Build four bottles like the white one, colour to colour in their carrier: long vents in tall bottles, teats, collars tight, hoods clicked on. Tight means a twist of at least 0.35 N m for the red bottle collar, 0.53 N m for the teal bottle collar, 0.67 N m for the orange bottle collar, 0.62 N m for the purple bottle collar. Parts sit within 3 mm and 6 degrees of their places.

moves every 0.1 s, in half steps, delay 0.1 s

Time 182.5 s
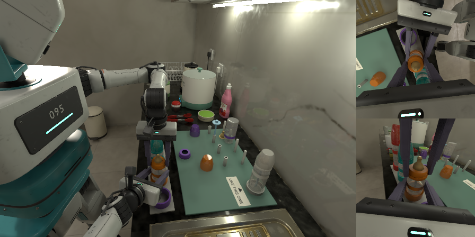C530 R486631375531537588594500466054e460565253 L485620372500600500402500519055e477557447

L501504503502596501500
L501504503501596498500
L501504503501594498500
L504504502502594501500
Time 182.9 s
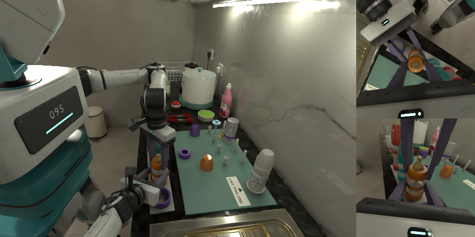C530 R486631375532537587594500466054e460565254 L485620372501600500439500579055e477558447

L504504502502594501500
L502504501501594498500
L502502501501594498500
L502502501502596501500
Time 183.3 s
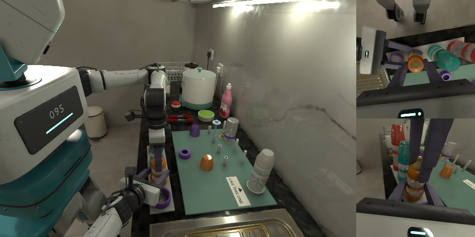C530 R486631375532537587594501466054e460565253 L485620372501600500506500600055e477558447

L502502501502596501500
L502502501500594500500
L502502501500592500511
L502502501503566499500
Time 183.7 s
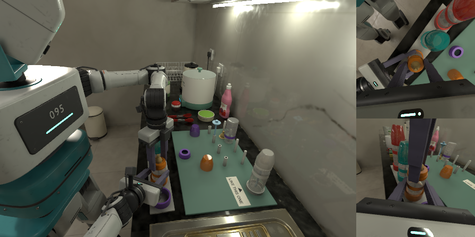C530 R486631375532537587594501466054e460565253 L485621372500600500570500572055e477559447

L502502501503528499500
hold
hold
L500498500500472500500
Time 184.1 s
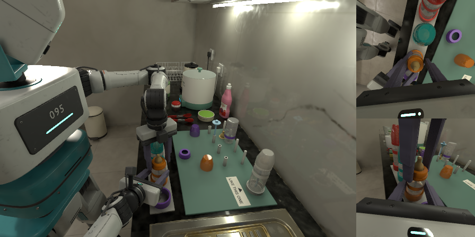C530 R486631375531537588594501466054e460565253 L486621372500600500583499555066e477559446

L501496498500434500500
L500496500498412499500
L500498500498406499500
L500500500500406500500
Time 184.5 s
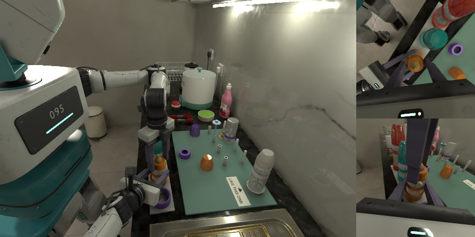C530 R486631375531537588594501466054e460565253 L485620372501600500546500589066e477559447

L500500500500406500500
L500500500500406500500
L500500500500406500500
L500500500500406500500
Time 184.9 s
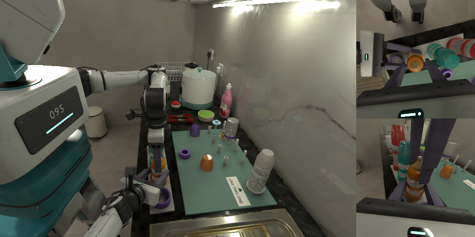C530 R486631375531537588594501466054e460565253 L485620372501600501477500597066e478560446

L500500500498406499500
L500500500498406499500
L500500500500406500500
L500502500500406500500
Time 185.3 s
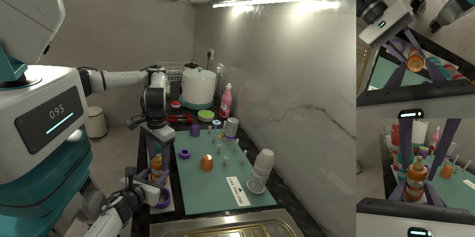C530 R486631375531537588594501466054e460565253 L485620372501600500419500558066e478560446

L500502500500406500500
L500500500498406499500
L501500498498406499500
L500500500500406500500
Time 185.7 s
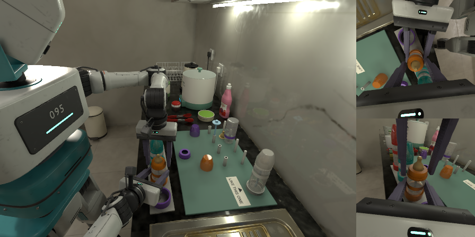C530 R486631375531537588594501466054e460565253 L485620372500600500400501490066e477561446

L502500501500406500500
L500500500500408500500
L500500500498406499500
L500500500498406499500
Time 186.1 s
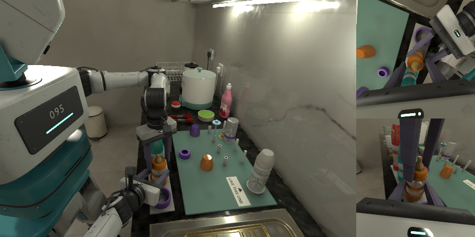C530 R486631375531537588594501466054e460565253 L485620372500600500431500428066e477561446

L502500501500406500500
L502500501500406500500
L500500500500406500500
L500500500500406500500
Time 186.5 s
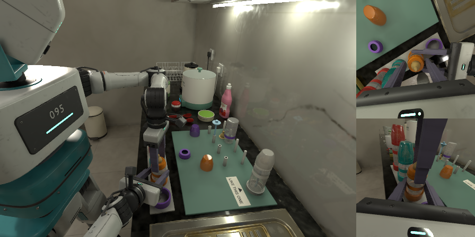C530 R486631375531537588594501466054e460565253 L486620372500600500495500400066e477562446

L500500500500406500500
L500502500500422500480
L500502500500458500500
hold
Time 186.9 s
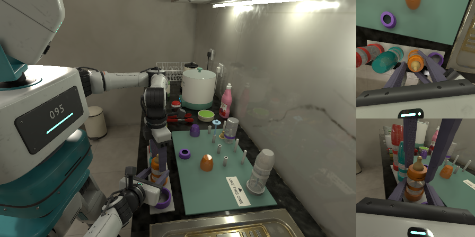C530 R486631375531537588594501466054e460565253 L485620372500600500554500416064e477562446

hold
hold
L500502500
L500504500
L500506500
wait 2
L500506500500514500500
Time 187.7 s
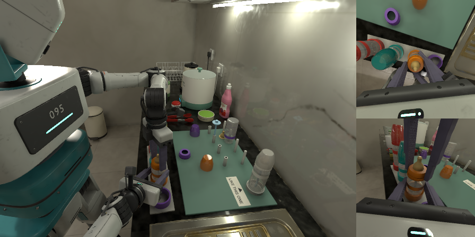C530 R486631375531537588594501466054e460565253 L486620372501600500555500417054e477563446

L500506500500552500500
L500504500500582500500
L500504500502594501500
L500504500502596501500
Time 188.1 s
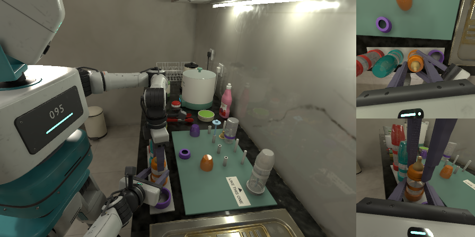C530 R486631375531537588594501466054e460565253 L486620372501600500516500401054e477563446

L500504500502596501500
L499504502502594501500
L499504502502594501500
L499504502502596501500
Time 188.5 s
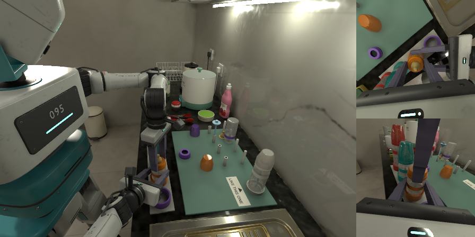C530 R486631375532537588594501466054e460565253 L486620372501600500448500415054e477563446

L501504503502596501500
L501504503502596501500
L501504503503596499500
L501504503503596499500
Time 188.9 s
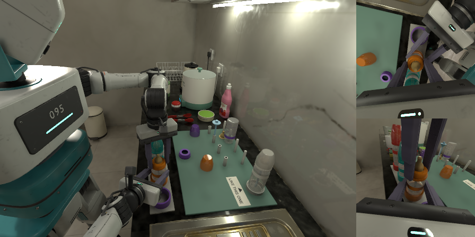C530 R486631375532537587594501466054e460565254 L485620372500600500405500470054e477563446

L501504503503596499500
L501504503501594498500
L501504503501594498500
L501504503501596498500
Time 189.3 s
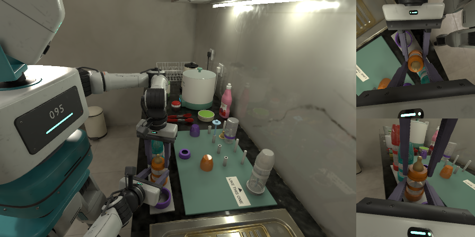C530 R486631375531537587594500466054e460565254 L485621372500600500408500539054e477563446

L504504502501596498500
L504504502501596498500
L504504502501596498500
L504504502501596498500
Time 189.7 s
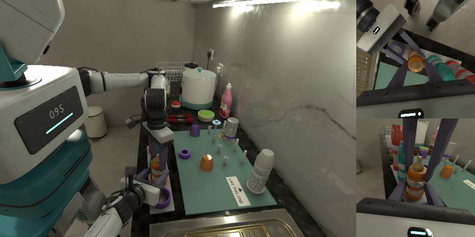C530 R486631375531537587594501466054e460565254 L485621372500600500457500590054e477563446

L502504501501594498500
L502504501501594498500
L502502501500596500500
L502504501500592500500
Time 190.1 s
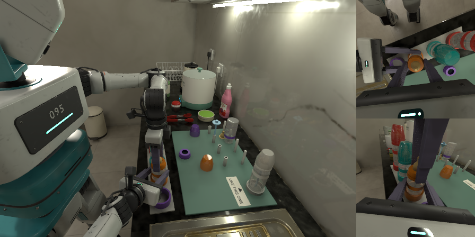C530 R486631375531537588594501466054e460565254 L485621372501600500526500597054e477563446

L502504501502576501500
L502502501502558501500
L502502501500542500500
L502504501500530500500
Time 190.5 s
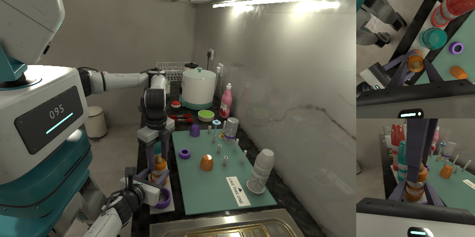C530 R486631375532537587594501465054e461564254 L485621372500600500570500572054e477563446

L500504500501518498500
hold
L500504500502508501500
hold
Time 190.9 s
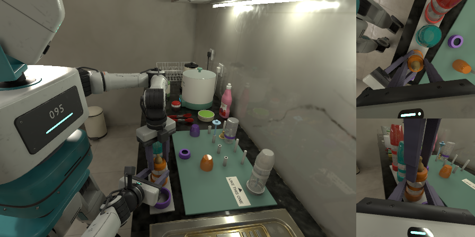C530 R487631375533537587593501464054e461564254 L485621372501600500575499566054e477563446

hold
L500500500500514500500
L500498500500524500500
L500498500500530500500
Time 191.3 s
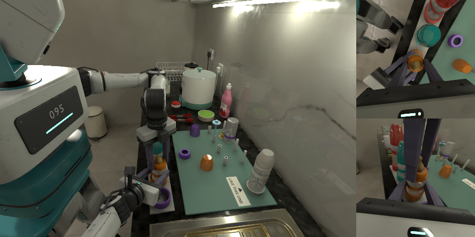C530 R487631375534537587593501464054e461564254 L486621372500600500578500562054e477563446

L500498500500528500500
L500498500500518500500
hold
hold
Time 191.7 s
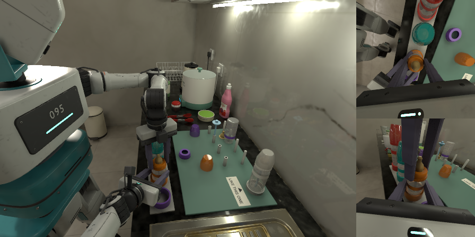C530 R487631375534537587593501463053e461564254 L486621372501600500585500552054e477563446

L500498500502516501500
L500498500500522500500
L500498500500518500500
hold
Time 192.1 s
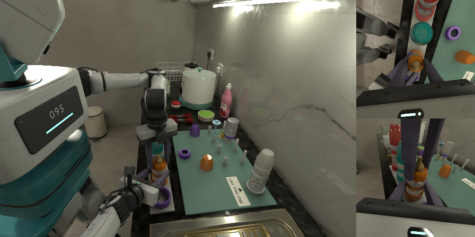C530 R487631375534537586593501463053e461563255 L486621372500600500588500547054e477563446

hold
L500498500500504500500
L500498500500500500510
hold
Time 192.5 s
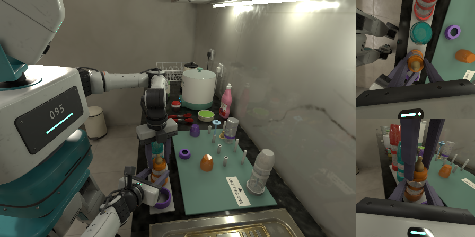C530 R487631375533537587593501464053e461564254 L486621372500600500588500548054e477563446

hold
hold
L500498500
L500486500500500500500
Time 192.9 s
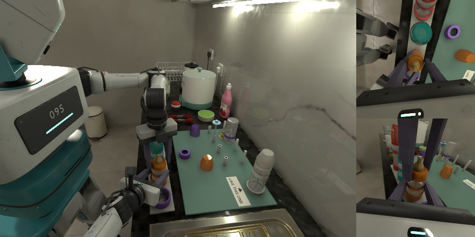C530 R486631375531537587594501466053e460564253 L486620372500600500588500547064e477563446

L500470500500498500500
L502444501500490500500
Re499504502 L504424502502480501500e502450495
L522430510500472500500e499452502
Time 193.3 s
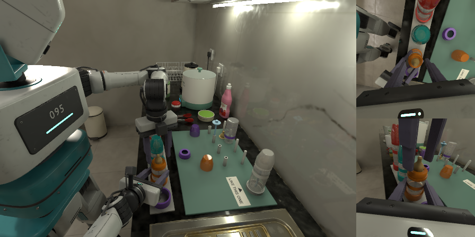C530 R486631375531537587594501466053e460564253 L486609372501600500584499554064e478556445

L545454518500466500503e494462508
L566486528500466500500e492480512
L583510535500468500504e493496510
L591522537500470500500
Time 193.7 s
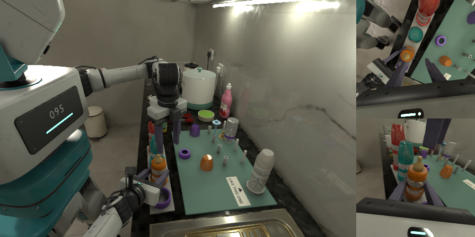C530 R486631375531537587594501466053e460564254 L499604378500600500568500573064e477552448

L591524537500470500500
L591524537500470500500
L591526537501470498500
L589528536501470498500
